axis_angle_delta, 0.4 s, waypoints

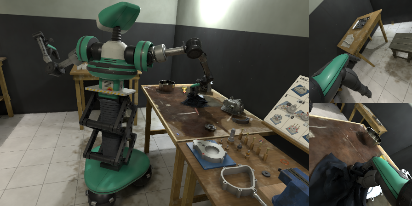R 351 -531 37, 2 0 -100, 59 81 1, 1, tips 16 36 125, 22 52 126, 4 52 126, -13 47 121, -28 49 109. L 242 678 227, 0 0 -100, -100 0 0, 96, tips 15 12 123, 21 -106 124, 4 -106 125, -13 -107 122, -28 -104 102. Base. Camera -1135 -585 581, 89 22 -39, 27 -96 6

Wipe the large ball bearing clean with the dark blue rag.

right position: 2.0 -3.6 0.0; rotation: 0.19 0.98 -0.04 0.5; gripper: 0.0; thumb: 0.5 4.3 -2.3; index: -0.4 -2.6 -1.3; middle: 0.1 -1.3 -0.7; little: 0.0 0.0 0.0
left position: 0.1 0.0 -0.1; rotation: 0.45 0.89 -0.11 0.2
base: 0.0 0.0 0.0
